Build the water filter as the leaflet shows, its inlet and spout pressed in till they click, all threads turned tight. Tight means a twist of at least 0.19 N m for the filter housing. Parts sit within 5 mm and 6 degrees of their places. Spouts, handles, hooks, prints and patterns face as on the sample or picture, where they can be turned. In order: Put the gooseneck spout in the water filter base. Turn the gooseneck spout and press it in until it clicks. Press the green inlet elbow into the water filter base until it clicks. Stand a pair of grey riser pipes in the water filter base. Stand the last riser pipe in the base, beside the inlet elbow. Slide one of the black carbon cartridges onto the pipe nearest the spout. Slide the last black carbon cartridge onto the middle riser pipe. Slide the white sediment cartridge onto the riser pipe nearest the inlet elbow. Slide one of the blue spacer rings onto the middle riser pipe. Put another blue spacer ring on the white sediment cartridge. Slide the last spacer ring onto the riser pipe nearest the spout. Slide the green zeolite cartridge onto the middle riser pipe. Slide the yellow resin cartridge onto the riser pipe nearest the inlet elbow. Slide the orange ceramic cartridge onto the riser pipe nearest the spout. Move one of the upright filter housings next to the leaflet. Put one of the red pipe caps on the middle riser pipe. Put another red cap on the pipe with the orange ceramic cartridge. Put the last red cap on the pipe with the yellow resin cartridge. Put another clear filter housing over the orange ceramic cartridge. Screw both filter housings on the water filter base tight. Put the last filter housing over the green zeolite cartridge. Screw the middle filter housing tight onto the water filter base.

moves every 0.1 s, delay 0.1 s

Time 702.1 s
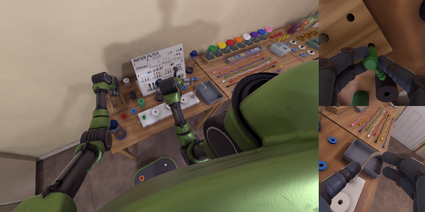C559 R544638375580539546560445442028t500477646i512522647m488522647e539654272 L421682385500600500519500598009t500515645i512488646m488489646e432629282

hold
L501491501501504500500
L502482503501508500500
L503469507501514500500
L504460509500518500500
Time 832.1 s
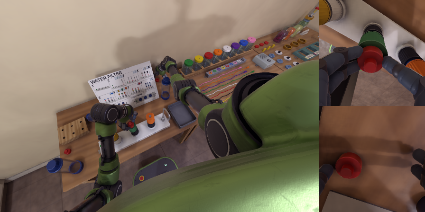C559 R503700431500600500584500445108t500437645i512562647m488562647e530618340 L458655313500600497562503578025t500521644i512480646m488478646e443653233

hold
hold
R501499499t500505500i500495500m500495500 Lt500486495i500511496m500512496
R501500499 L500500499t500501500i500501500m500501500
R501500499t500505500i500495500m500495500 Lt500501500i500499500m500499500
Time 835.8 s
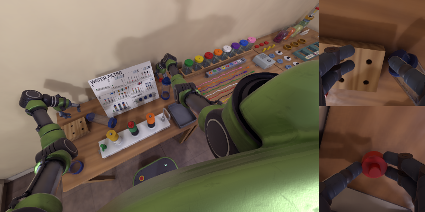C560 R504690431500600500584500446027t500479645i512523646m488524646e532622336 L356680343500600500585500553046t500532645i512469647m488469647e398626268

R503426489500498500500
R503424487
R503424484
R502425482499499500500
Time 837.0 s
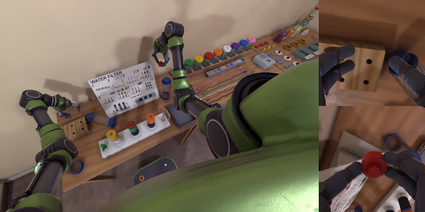C559 R502636413498600500586502449027t500479645i512523646m488524646e531627332 L356680343500600500585500553046t500532645i512469647m488469647e398626268

R500498498
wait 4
R501500500 L501499499
hold
hold
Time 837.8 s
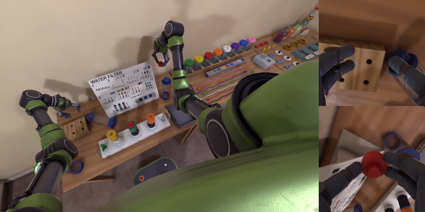C560 R502636412498600499586501449027t500479645i512523646m488524646e531627332 L356680343500600500585500553046t500532645i512469647m488469647e398626268

hold
L501499499
R500499499
hold
L501499499
B494504500
B483510500
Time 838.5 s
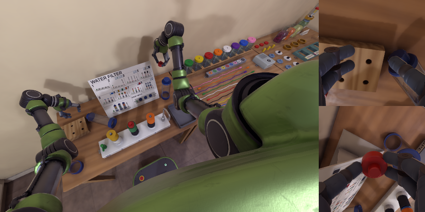C560 R502636412498600499586501449027t500479645i512523646m488524646e531626331 L356680343500600500585500553046t500532645i512469647m488469647e398626268

B471517499
B460523499
B452529499
B446532500
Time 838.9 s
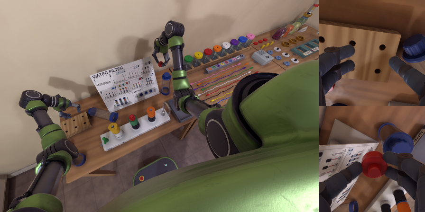C560 R502636411498600499586502449027t500479645i512523646m488524646e531627330 L356679342500600500585500553046t500532645i512469647m488469647e398627266

B444533499
B445533499
B449531499
B455527500
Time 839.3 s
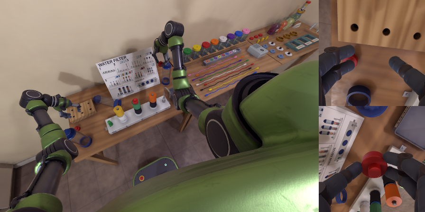C559 R502635413498600499586502449027t500479645i512523646m488524646e531626333 L356679344500600500585500553046t500532645i512469647m488469647e398626269

B464521500
B475515500
B487508500
hold
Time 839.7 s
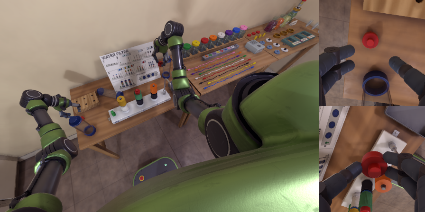C559 R502635414498600500586502449027t500479645i512523646m488524646e531626334 L356679345500600501585500553046t500532645i512469647m488469647e398626271

hold
hold
hold
hold
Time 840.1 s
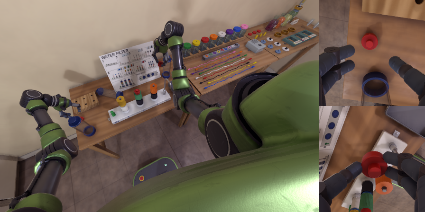C560 R502636412498600499586501449027t500479645i512523646m488524646e531626331 L356680343500600500585500553046t500532645i512469647m488469647e398626267

hold
hold
hold
hold
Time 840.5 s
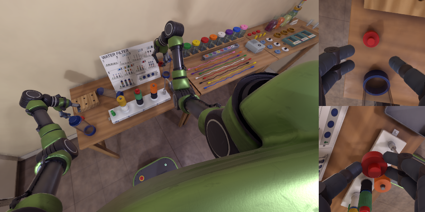C559 R502636413498600499586501449027t500479645i512523646m488524646e531627332 L356679343500600500585500553046t500532645i512469647m488469647e398626269

hold
hold
hold
hold
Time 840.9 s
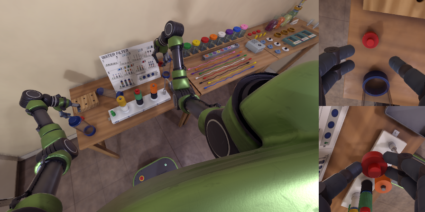C560 R502636413498600499586501449027t500479645i512523646m488524646e531627332 L356679343500600500585500553046t500532645i512469647m488469647e398626268

R497502491500500499500 L500507499
R493505483501500498500 L500515500
R488509470501501498500 L499521499
R484512460 L499521498
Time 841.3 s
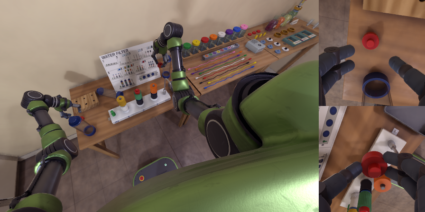C560 R500637409499600500586501449027t500479645i512523646m488524646e530629329 L356683343500600500585500553046t500532645i512469647m488469647e398626268

R481515451500502499500 L500515498
R479517447500502500500
R479518447499502500500
R481519452499502500500t500513496m500487496 L501500499
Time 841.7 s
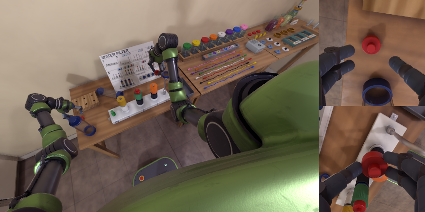C559 R494642394500600500585500447027t500479645i512523646m488524646e528638317 L356687343500600500585500553046t500532645i512469647m488469647e398626269

R485520462497502499500
R490519473497502498500
R495514485497501498500
hold
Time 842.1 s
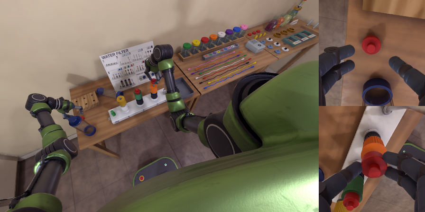C559 R490648384501600498584498445027t500479645i512523646m488524646e527642309 L356687343500600500585500553046t500532645i512469647m488469647e398626269

hold
L501499499
hold
hold
R501505499t500522491i500481493m500481493 L501507499
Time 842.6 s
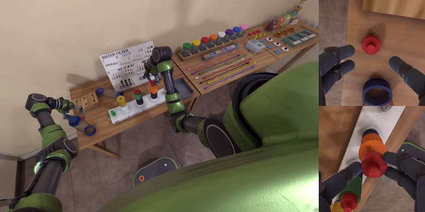C559 R489649383502600497584497445027t500479645i512523646m488524646e527642309 L356687343500600500585500553046t500532645i512469647m488469647e398626269

R501510499t500526488i500478491m500477491 L501516500
R501513499t500527488i500477491 L501525500
R501513500 L501530500
R501513500 L501528499
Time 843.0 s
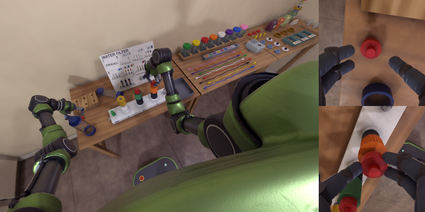C559 R489652384502600497584497445026t500479645i512522646m488523646e528643307 L356694343500600500585500553046t500532645i512469647m488469647e397625270

R501513500 L501524499
R501513499 L501515499
R501515499
R501513499
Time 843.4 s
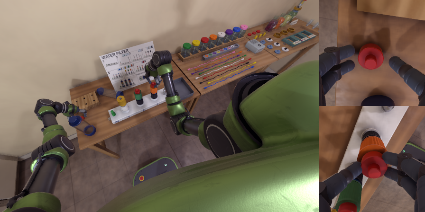C559 R489656384502600497584497445026t500480645i512522646m488523646e528644306 L356700344500600500585500553046t500532645i512469647m488469647e396623271

R501508500
R501503499
R501498499
R501497499
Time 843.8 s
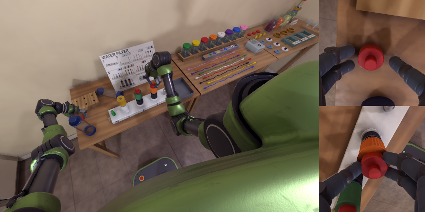C559 R489656384502600497584497445026t500480644i512522646m488523646e528644307 L356700344500600500585500553046t500532645i512469647m488469647e396623272

hold
R501498499
hold
hold
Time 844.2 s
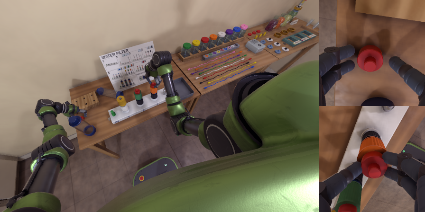C559 R490655384502600497584497445026t500480644i512522646m488523646e528644306 L356700343500600500585500553046t500532645i512469647m488469647e396623271

hold
Rt500520492i500483494m500483494 Lt500496500i500504500m500504500
Rt500507498i500494499m500494499 L500500499i500505500m500505500
Rt500499500i500501500m500501500 Lt500496500i500505500m500505500
R501498499t500498500i500502500m500502500 Lt500496500i500505500m500505500
R501490499t500497500i500503500m500503500 Lt500496500i500505500m500505500
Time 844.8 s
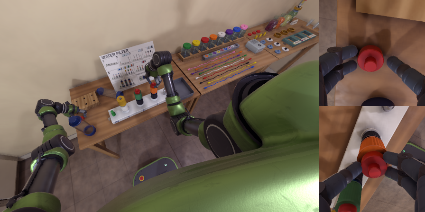C559 R490655384502600497584497445029t500478645i512524646m488525646e528644306 L356701343500600500585500553038t500528645i512473647m488474647e396623271

R501480501t500496500i500504500m500503500 Lt500496500i500505500m500505500
R504468510500503500500t500487500i500510500m500510500 Lt500496500i500505500m500505500
R508462522500506500500m500508500 L502497499t500501500i500505500m500501500
R515465538500509500500 L503488500t500500501i500501500
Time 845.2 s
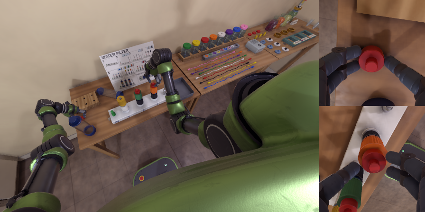C559 R490649385502600497583497444043t500470645i512530647m488530646e527641311 L355701344500600500585500553030t500525645i512478647m488478647e396623271

R520473550500510500500 L506476501t500494498i500504498m500505498
R524482559500511500500 L514461506499501499500t500486496i500507497m500510497
R525487563501511501500 L526450510t500487496
R526490564502511501500 L539446515i500507498
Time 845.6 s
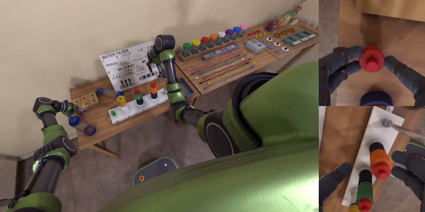C559 R496641400502600496576496436053t500464645i512535646m488534646e528633324 L358693344500600500585500552028t500524645i512480646m488478646e399625270

R526492564502510500500 L550447517500500500500t500488496i500509498m500511497
R527494564502510500500 L557451517500499500500t500486495i500510497m500512496
R527495564502510500500 L561455516500498500500t500485495i500511497m500513496
R527497564502511500500 L563457515500497500500
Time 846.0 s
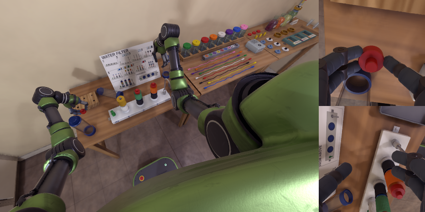C560 R504639421501600497569497427054t500464645i512535646m488534646e530622336 L372677350500600500585500553027t500523645i512480646m488478646e408631270

R527498563503511500500 L564459513500497500500
R526503561503511500500 L565460511501497500500
R524508555503511500500 L566461509501496500500
R519514543503510500500 L567462508500496499500
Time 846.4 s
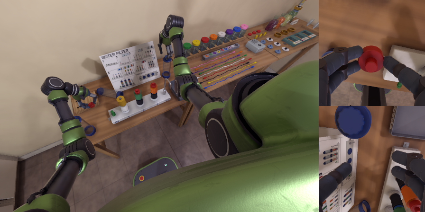C560 R513639441500600498560498420054t500464645i512535646m488534646e533608347 L392664354500600500583500555027t500523645i512480646m488478646e417634270

R513517529502508500500 L568463507500495499500
R507514515 L568463507500495499500
R502508506 L569466505500495499500
L569471505500494500500
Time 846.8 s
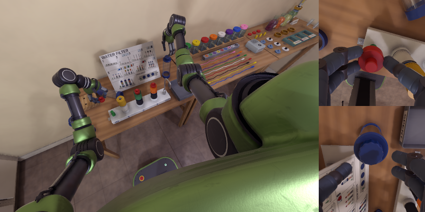C560 R517644450500600499553499415054t500464645i512535646m488534646e534601350 L414653356500600500580500560027t500523645i512480646m488478646e425635272

L566479503500494500500
L555493502500494500500
L540505501500495499500
L522509500500496499500
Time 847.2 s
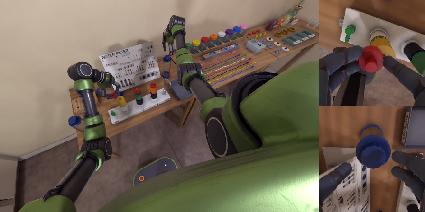C560 R517644451500600500553500415054t500464645i512535646m488534646e534601350 L433647357499600500576501565027t500523645i512480646m488478646e433636272

hold
hold
hold
L500500498
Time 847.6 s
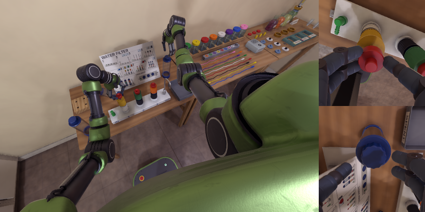C560 R517644451500600500553500415054t500464645i512535646m488534646e534602350 L437649358500600500575500567027t500523645i512480646m488478646e435637272

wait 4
R499498497 L499500498
hold
hold
L499499498
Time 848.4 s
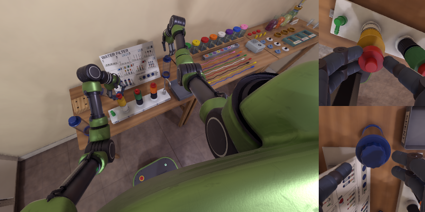C560 R517644451500600500553500415054t500464645i512535646m488534646e534602350 L437649357500600500575500567027t500523645i512480646m488478646e435637271

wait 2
L499505499t500478491i500518493m500520493
L498510499t500474488i500521491m500523491
L498513499500500501500t500473488i500522491m500524491
L498513498
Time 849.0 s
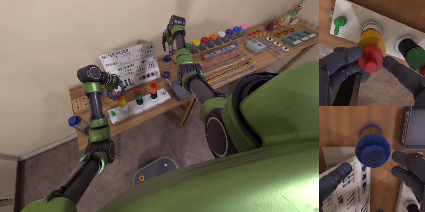C560 R517644451500600500553500415054t500464645i512535646m488534646e534602350 L437652357500600500575500566025t500522644i512480646m488479646e435638270

L499512498
L500512498
L500514498
L499515498
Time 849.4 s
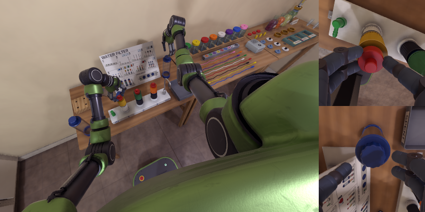C560 R517644451500600500553500415054t500464645i512535646m488534646e534602350 L437655358499600500575500567025t500522644i512480646m488479646e435639269

L499513498
L499509498
L499503498
L499498497
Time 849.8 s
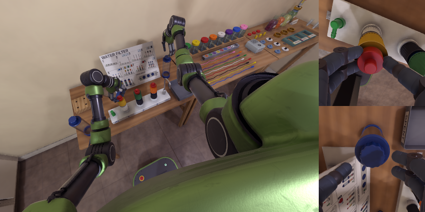C559 R517644451500600500553500415054t500464645i512535646m488534646e533602351 L436656358499600501575500566025t500522644i512480646m488478646e434639269

L499497497
hold
L499499498
hold
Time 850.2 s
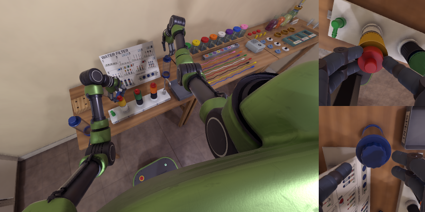C560 R517644451500600500553500415054t500464645i512535646m488534646e534602350 L437655357499600500575501567025t500522644i512480646m488478646e435639269

L499499498
hold
R499500498 Lt500481493i500517494m500519493
R499508498 Lt500493498i500506498m500507498
R499517497 L499500498t500501500i500499500m500499500
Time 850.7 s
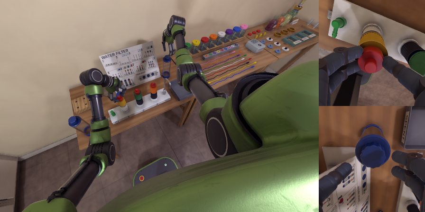C560 R517644451500600500553500415054t500464645i512535646m488534646e534602350 L436655357499600500575501567026t500522644i512480646m488478646e435639269

R499525497 Lt500502500i500498500m500498500
R499525497 L500499499t500502500i500497500m500497500
R499518498 L500491499t500503500i500496500m500496500
L498481500501499499500t500513501i500484500m500486500
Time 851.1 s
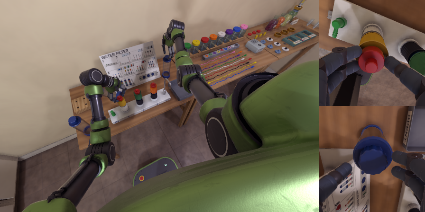C560 R517651450500600500553500415054t500464645i512535646m488534646e534604349 L436655357499600500575501567032t500525644i512478646m488476647e435639269

L489473506503496497500t500522501i500478500m500480500
L477473514506492495500t500527501i500473500m500474500
L465485525509489494500t500518500m500481500
L456501533510486493500
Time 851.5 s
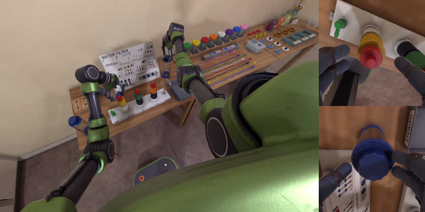C560 R516653450500600500553500415054t500464645i512535646m488534646e534604349 L433648360502600503571496570077t500548646i512454647m488454647e431636272

L452515538511485493500t500503500
L451523540511485493500
L452527541512485493500
L453528541512485493500
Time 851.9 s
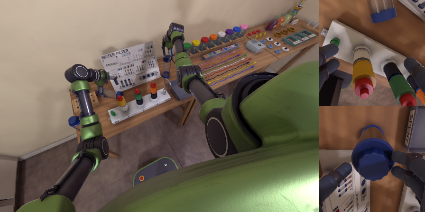C560 R517653450500600500553500415054t500464645i512535646m488534646e534604349 L419652373509598515559483579089t500554646i512447646m488447647e425634274

L453530540512484494500
L454532539512484494500
L457535536512483494500
L461537532511483495500
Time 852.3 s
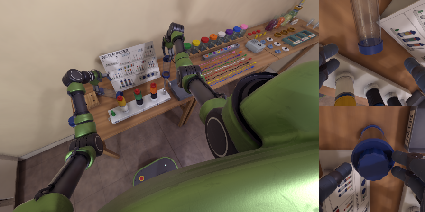C560 R517653450500600500553500415054t500464645i512535646m488534646e534604349 L405662387513595528543469585090t500554646i512447646m488447647e420630276

L470535524509485496500
L480530515507488497500
L489520507
L495510502503496499500
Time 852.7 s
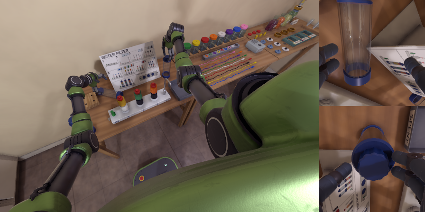C560 R517653450500600500553500415054t500464645i512535646m488534646e534604349 L396672395513591538528460587090t500554646i512447646m488447647e418628277

hold
hold
hold
hold
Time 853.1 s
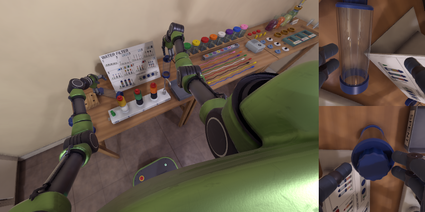C560 R517653450500600500553500415054t500464645i512535646m488534646e534604349 L395674396512591540526458587090t500554646i512447646m488447647e417628277

hold
L501499499
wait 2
L501507499
L500517499500500499500
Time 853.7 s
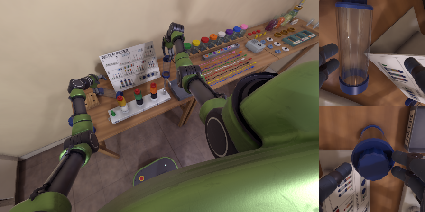C560 R517653450500600500553500415054t500464645i512535646m488534646e534604349 L396674396512591540526458587090t500554646i512447646m488447647e417628277

L500530499
L499538498500500498500
L499540498
L499537498
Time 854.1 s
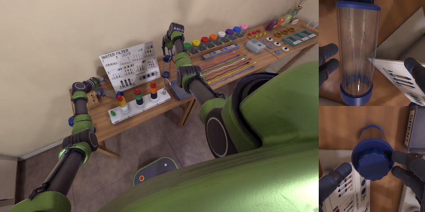C560 R517653450500600500553500415054t500464645i512535646m488534646e534604349 L396685396514591540526458587090t500554646i512447646m488447647e416627279

L500530498500500500500
L500524498
L500515497
hold
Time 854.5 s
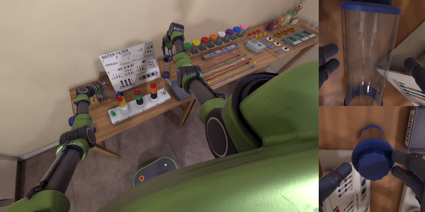C560 R517653450500600500553500415054t500464645i512535646m488534646e534604349 L395694396514591540526458587090t500554646i512447646m488447647e415623282

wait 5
L501498498
hold
hold
L500499497t500495500i500506500m500504500
L500500496
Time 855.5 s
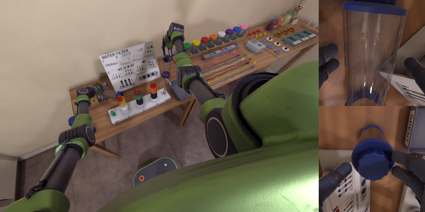C560 R517653450500600500553500415054t500464645i512535646m488534646e534604349 L395695396514591540526458587088t500553646i512448646m488448647e415623282

Lm500504500
L500499496t500495500i500506500m500504500
Lt500495500i500506500m500504500
Lm500505500
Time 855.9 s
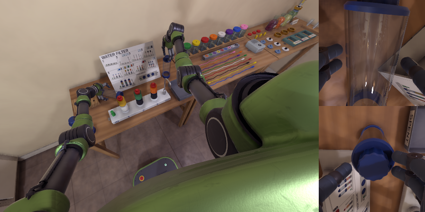C560 R517653450500600500553500415054t500464645i512535646m488534646e534604349 L395695395514591540526458587076t500547646i512455646m488453647e415623282

Lt500495500i500505500m500505500
Lt500495500i500505500m500505500
Lt500495500i500505500m500505500
L500499498t500495500i500505500m500505500
Lt500500499i500500501m500505500
L500497498m500505500
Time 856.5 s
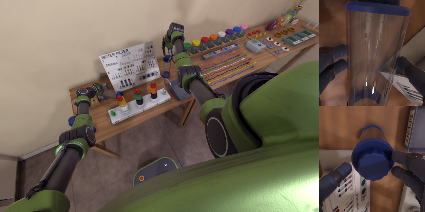C560 R517653450500600500553500415054t500464645i512535646m488534646e534604349 L395695395514591540526458587064t500541646i512460646m488460647e415623282

L500489498500501501500t500497500i500503500m500502500
L500478498501503503500t500488499i500509499m500506499
L501464497503506508500t500482498i500513498m500511499
L502454495505509513500t500481497i500515498m500514498
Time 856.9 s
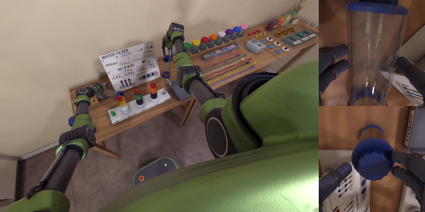C560 R517653450500600500553500415054t500464645i512535646m488534646e534604349 L395692395513591540528458586062t500540645i512461647m488461647e416626280

L505447492508511516500i500517497m500516497
L507446490511512518500
L510448489513511518500
L512450488515510518500t500482497
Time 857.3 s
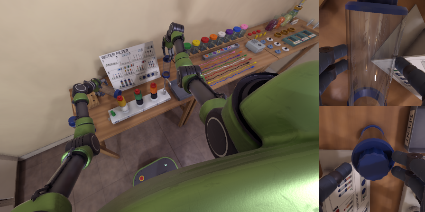C560 R517653450500600500553500415054t500464645i512535646m488534646e534604349 L396677394503588547544457578060t500539645i512461647m488461647e420634272

L514452487515509518500
L515452486516508518500
L515453486516508518500
L516453485517508518500
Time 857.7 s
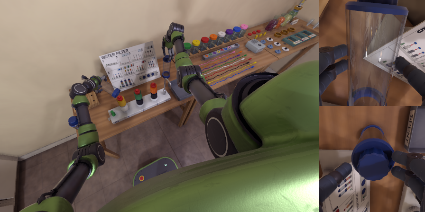C560 R517653450500600500553500415054t500464645i512535646m488534646e534604349 L400662391492578561560455566060t500539645i512461647m488461647e425640263

L517454484517508517500
L517454484517507517500
L517454483517507517500
L518455482517506518500
